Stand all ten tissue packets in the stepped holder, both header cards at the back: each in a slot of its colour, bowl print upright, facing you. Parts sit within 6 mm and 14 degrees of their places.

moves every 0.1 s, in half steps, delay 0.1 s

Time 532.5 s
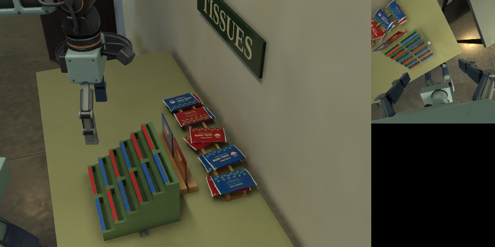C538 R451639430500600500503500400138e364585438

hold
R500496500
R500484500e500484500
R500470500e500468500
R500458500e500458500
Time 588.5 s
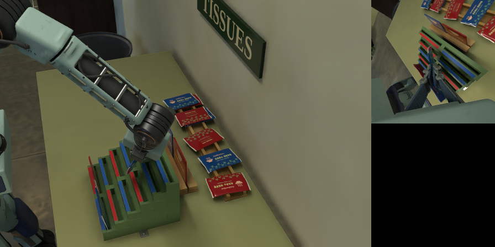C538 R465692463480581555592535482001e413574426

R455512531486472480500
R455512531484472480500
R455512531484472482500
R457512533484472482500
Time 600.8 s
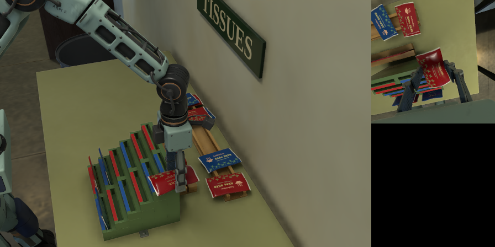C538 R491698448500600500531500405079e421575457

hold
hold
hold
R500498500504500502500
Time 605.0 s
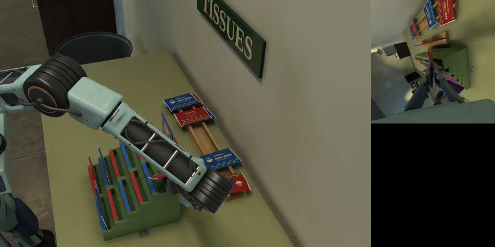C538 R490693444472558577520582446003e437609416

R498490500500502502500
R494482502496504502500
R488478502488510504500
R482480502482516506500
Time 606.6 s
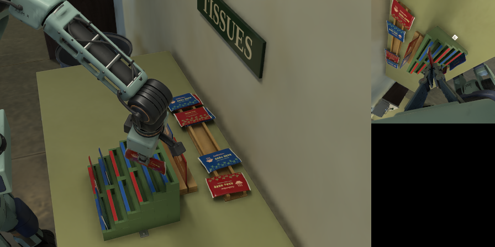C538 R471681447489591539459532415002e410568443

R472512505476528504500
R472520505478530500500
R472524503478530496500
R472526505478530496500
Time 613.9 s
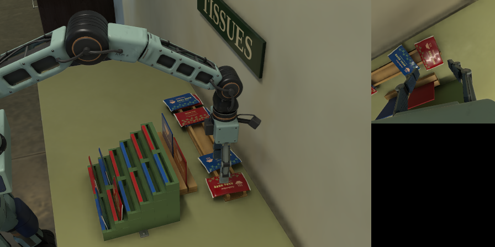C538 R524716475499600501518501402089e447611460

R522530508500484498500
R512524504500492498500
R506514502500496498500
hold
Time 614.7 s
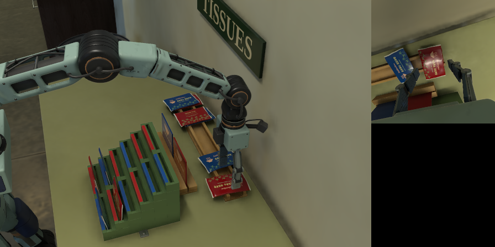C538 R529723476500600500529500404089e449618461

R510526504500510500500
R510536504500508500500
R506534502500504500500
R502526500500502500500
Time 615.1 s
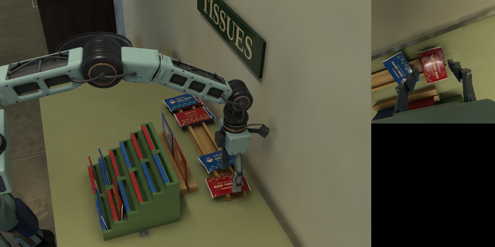C538 R530729477500600500524500403089e451625462

R500520500500502500468
R500512500
R500506500
hold
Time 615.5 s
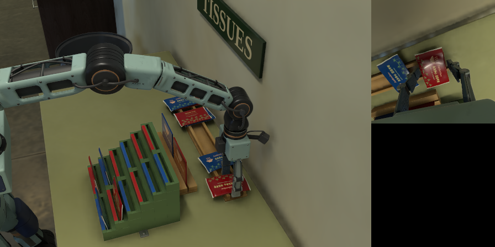C538 R531732477500600500523500403073e451627462

hold
R500500500500500500497
hold
hold
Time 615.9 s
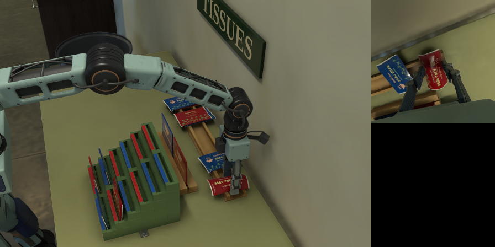C538 R530733477500600500523500403055e451627462

R500498500
R500490500
R500480500
R496464498
R490448492500498500500
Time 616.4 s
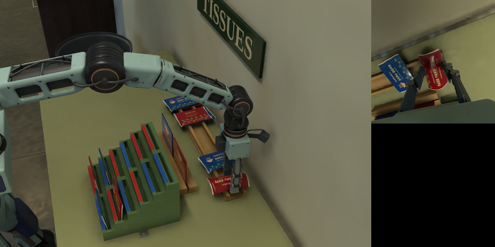C538 R530730477500600500523500403055e451623462

R480428484
R470418479500498500500
R461414473
R453414465500498502500
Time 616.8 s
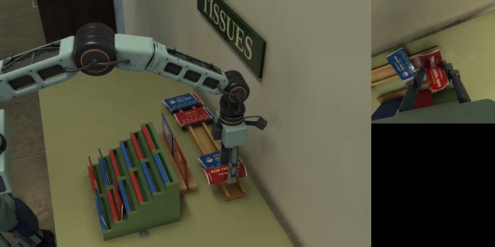C538 R526714473501600500525500403055e444605458

R445420459500496502500
R439432455500496502500
R431448449500496502500
R425464444500496502500
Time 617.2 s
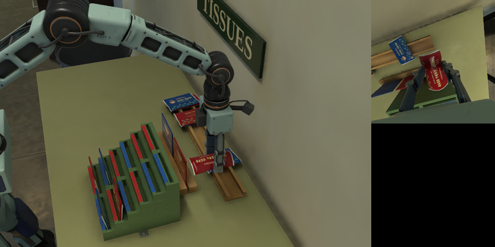C538 R513697464501600500527500404055e432586452

R425480444500496502500
R429492447500494502500
R441500457
R453506467
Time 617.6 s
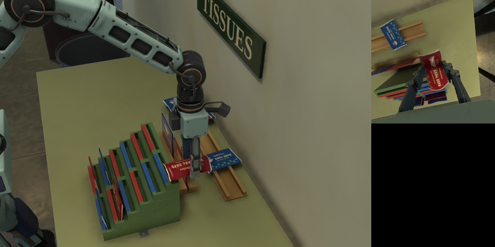C538 R497693452501600500531500405055e421575446

R474510481498498502500
R488512490
R496508496500500502500
hold
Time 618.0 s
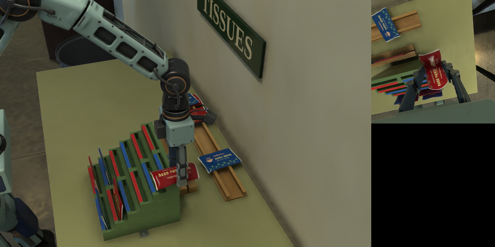C538 R492695448500600500531500405055e420574445

hold
hold
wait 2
R500504500
R500510500
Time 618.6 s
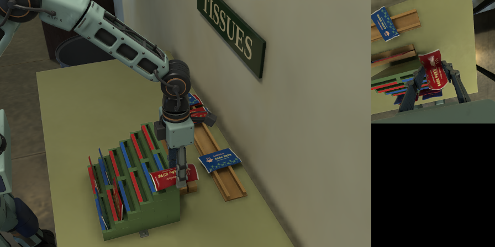C538 R492696448500600500531500405055e420575445

R500512500
R500508500500500500535
R500504500
hold
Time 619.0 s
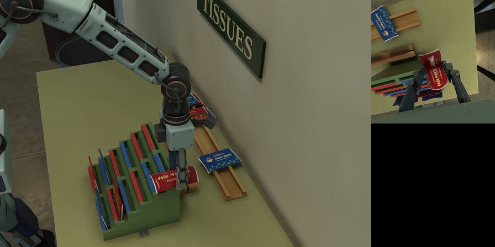C538 R492698448500600500531500405061e421575445

hold
hold
hold
hold
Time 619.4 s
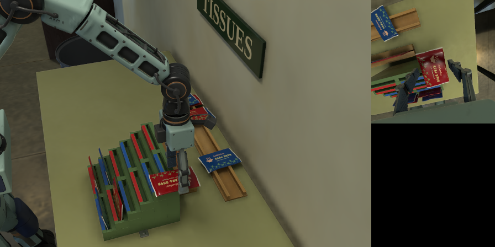C538 R492698448500600500531500405090e421575445

R496498498504500502500
R494498496512500504500
R494496490522500506500
R494494484528500509500
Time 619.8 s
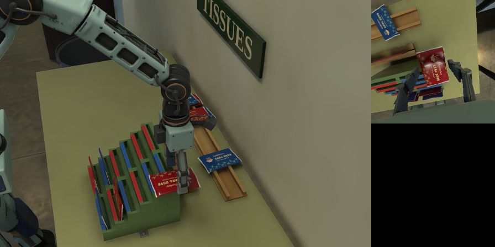C538 R491697448498600506531507405090e421576440

R500496480532500511500
R508498476534500511500
R509500472536500511500e522554424
R509500472536500511500e522562426
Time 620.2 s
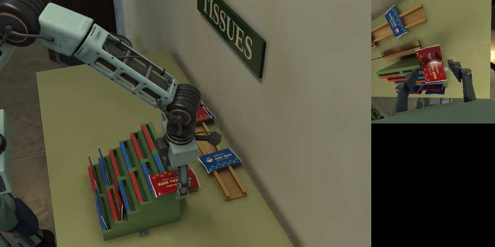C538 R492696443490595530530532410090e425584426

R509502472536500511500
R510502476534500511460
R506508484534500511460
R504516490534500511460
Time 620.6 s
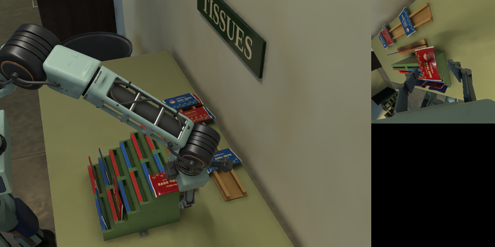C538 R494696437482582554526557422086e430600413

R502520494534500511461
R502518498530500509500
R498512508526500507500
R494506516520500508500
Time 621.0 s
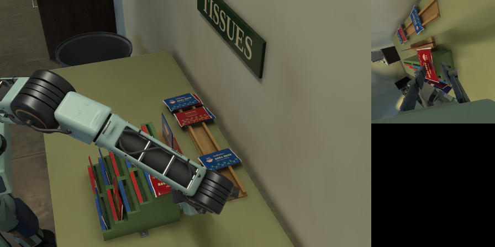C538 R494700436476565572521576438042e434617406

R494504516512500506500
R496502512508502502500
hold
hold
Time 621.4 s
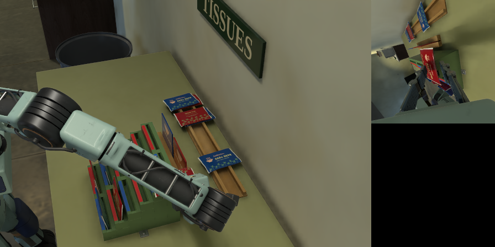C538 R493701439475558578518582445042e435620405

R500502500
hold
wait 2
R496504506500498502500
R492506514
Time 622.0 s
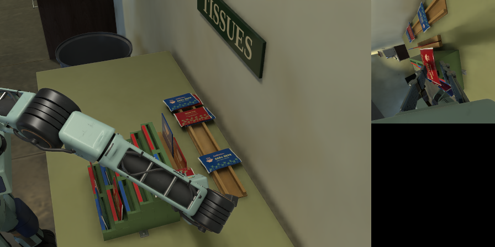C538 R493701439474558578518582445042e435620405

R490506518
R492500518
R496490512
R500482504
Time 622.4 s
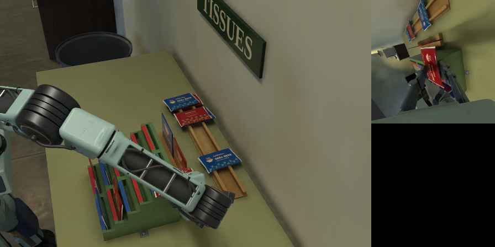C538 R491701443474557577518582446042e434617405

R500474502
R498470502
R498470502
R498474504500500500465
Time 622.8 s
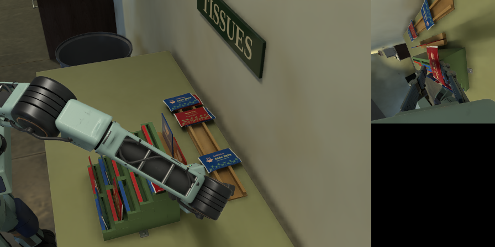C538 R491695443474558577518582445042e433613406

R500484504
R500492504
hold
hold
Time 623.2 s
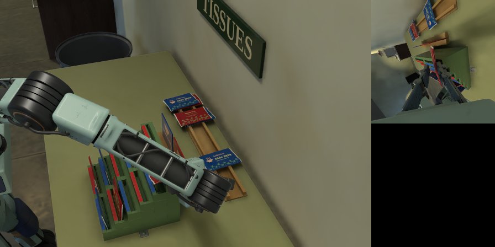C538 R491693444474558577518582445010e432612406

hold
hold
R496492502
R492484506498496496500
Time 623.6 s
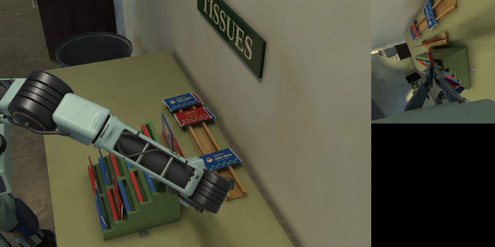C538 R490692444474557577518582445003e432611406

R484480514494490488500
R474484525490486484500
R465488531486482478500
R461490533483480474500
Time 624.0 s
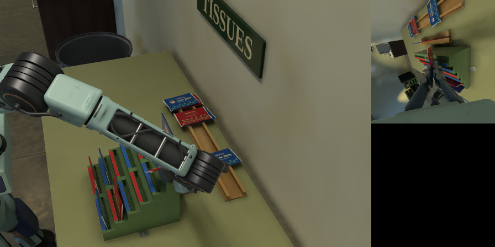C538 R485689449474566570533575442003e427599410

R461490535483478474500
R461490537484476476500
R461494537484478476500
R461496535483478474500
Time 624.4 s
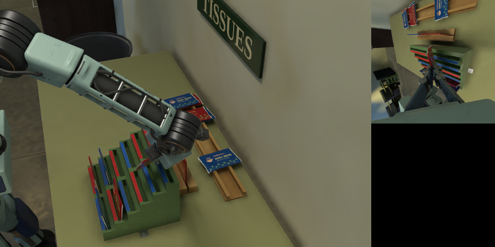C538 R477687457477579557556558441003e418583417

R461498533485476474500
R461500535486476476500
R465504533488474478500
R469506529492470482500
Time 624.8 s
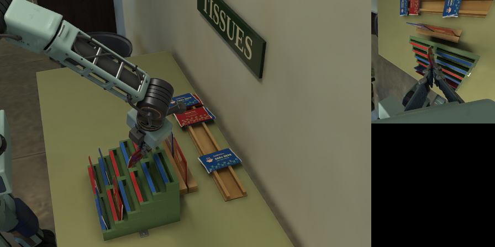C538 R468687465484588544576540448003e409572426

R472508525494466484500
R472510525494464486500
R472510525496466486500
R472512525496466486500
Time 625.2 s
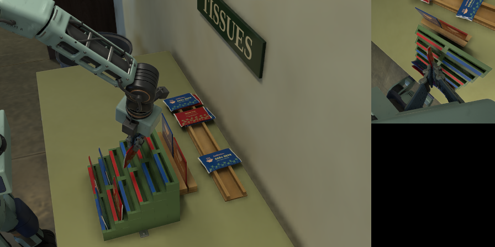C538 R462689470484592536591528468002e406569430

R472512525494466486500
R472512525494466486500
R474510525494466486500e490490510
R474510523496466486500e490490510
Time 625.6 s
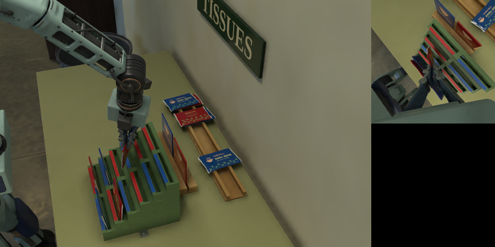C538 R456692476486595528598516492002e404566433

R474512523496466486500e488490516
R472512525494466486500
R474510523494468486500
R478510520496472488500
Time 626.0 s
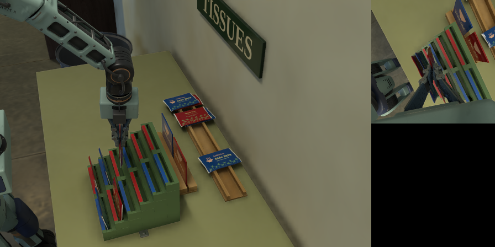C538 R450694481491597521598506517002e401564437

R482512516498478490500
R486512514498482494500
R492514508498490496500
R496514504500494498500
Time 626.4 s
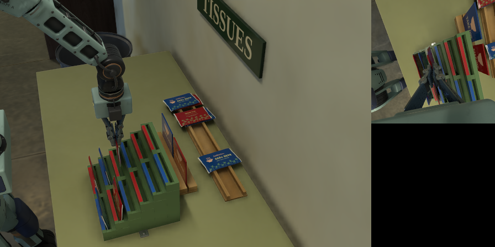C538 R447697484494598517595501530002e401564440

R498508502
R500502500500500500500
hold
R500500500
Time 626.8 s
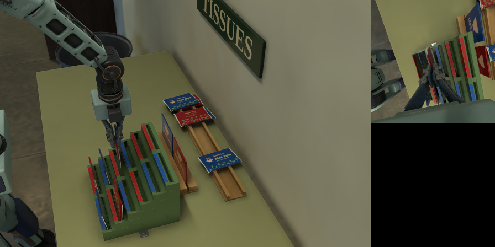C538 R447698484494598518595500531002e401564440

hold
hold
R500508500
R500516500
R500522500
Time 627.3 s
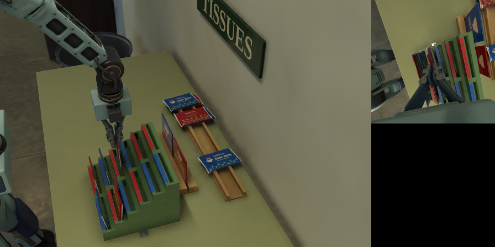C538 R447699484494598518595500531002e403565439

R500524500500500498500
R500522496
R502514492
R506506486
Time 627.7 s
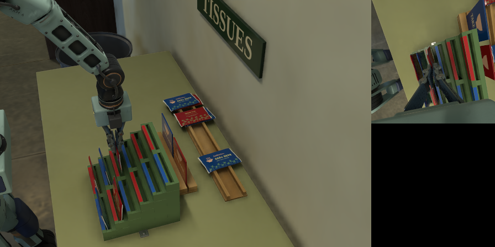C538 R447704484494598518595500531002e406567439

R508502482498500500500
R504504490490500496500
R500508502482500492500
R496512512478500490500
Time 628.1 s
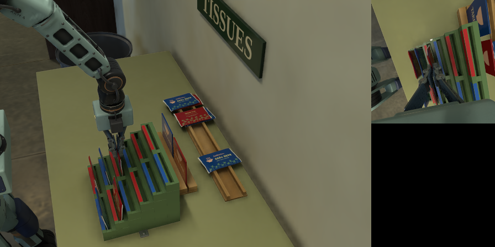C538 R448705481496599513595500531002e406566443

R496516514478500490500
R496518510482502492500
R498518508488504492500
R496514506496508492500
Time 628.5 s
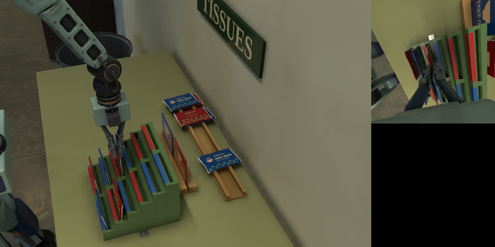C538 R447709484502600498595498530002e407566455

R496510506500512492500
R496504504502512494500
R498502502
R500500500500502500500
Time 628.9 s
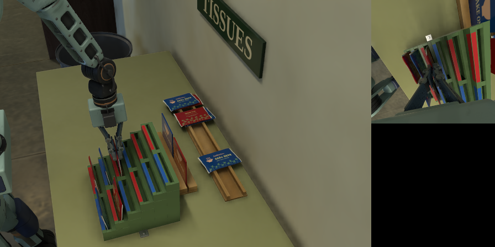C538 R446711485507600498597494523002e406565458

hold
hold
R500500500500500500508
hold
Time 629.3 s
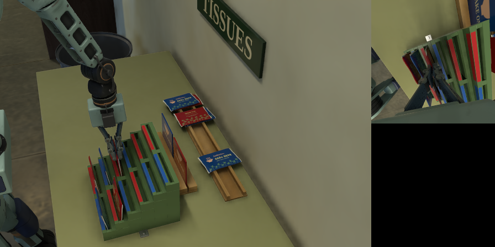C538 R446711485507600497597494522002e406565458

hold
hold
R502496500
R502482500
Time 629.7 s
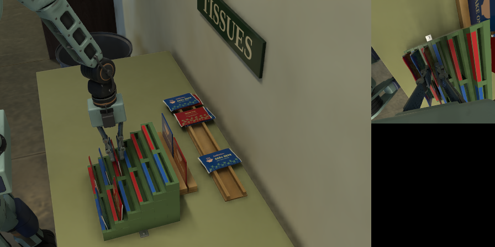C538 R446711485507600497597494523014e406565458

R506462502500504500500
R520440506500510500500
R538434509500520500540
R556452513502528502540
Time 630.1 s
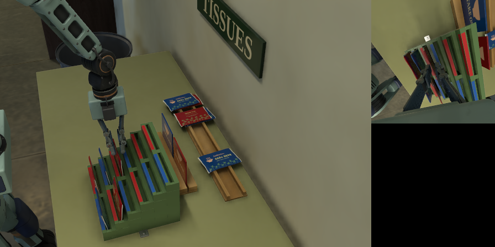C538 R450701486507600497598494517014e399562456

R566474517502534502540
R572488519502538502540
R572494519502536500540
R570496517502536500537
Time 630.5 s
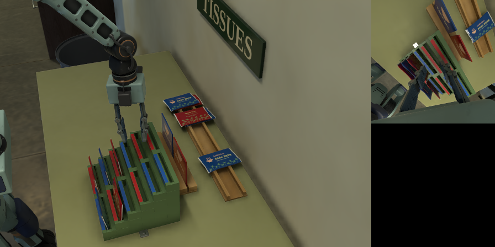C538 R464696489504600497599495491059e407566457

R570498517502536500500
R570498519502536500500
R572498517502536500500
R570498517502536498500
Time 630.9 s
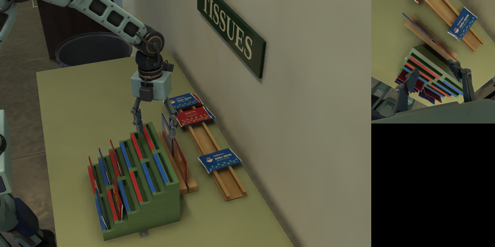C538 R480695493502600497593497464089e418573460

R570506517502536498500
R572524519502536500500
R572542519502536500500
R570550517502536500500
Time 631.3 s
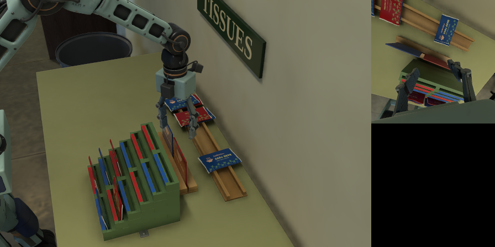C538 R495698497501600498580498440089e429584465

R570550517502536498500
R572552519502536498500
R570552519502534498500
R566550517502532498500
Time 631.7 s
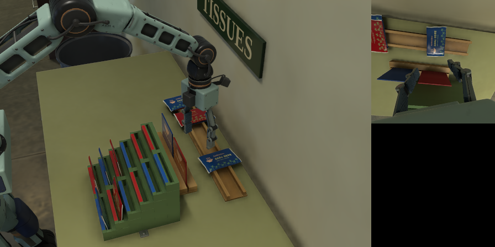C538 R511710501500600499560499420089e440601471

R558544515502530498500
R548540513502524498500
R538536509502518498500
R522528506500512498500
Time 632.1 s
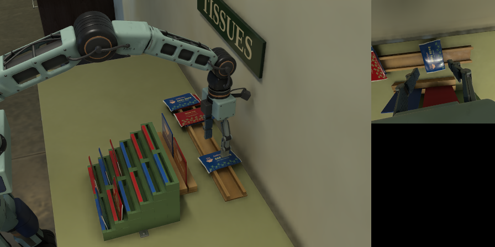C538 R523719503499600500542500409089e447618475

R510518502
hold
hold
hold
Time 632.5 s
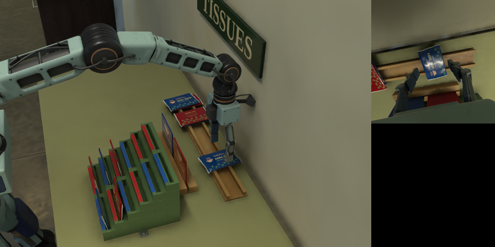C538 R525723504500600499539500408089e447621476

hold
hold
R494514498502498500500
R490528496502496502500
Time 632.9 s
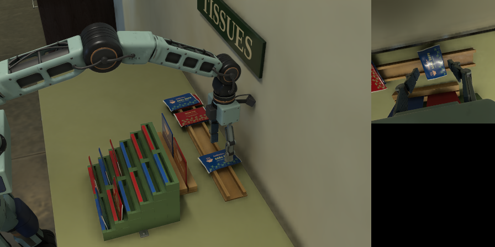C538 R524724504500600500540500408089e447620475

R490536496500496502500
R492536498
R494530500500498500500
R500522500500498500468
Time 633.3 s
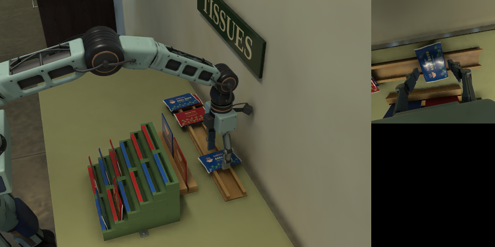C538 R522731503499600500541500409089e448623475

R502514500
R500506500
hold
hold
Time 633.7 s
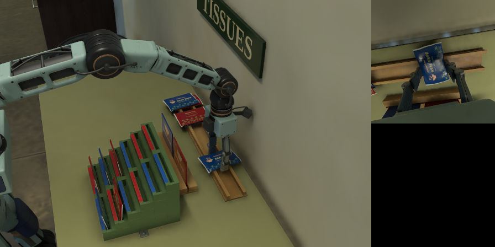C538 R522733503499600500542500409057e448624475

hold
hold
R500500500
R500498500
R500490500
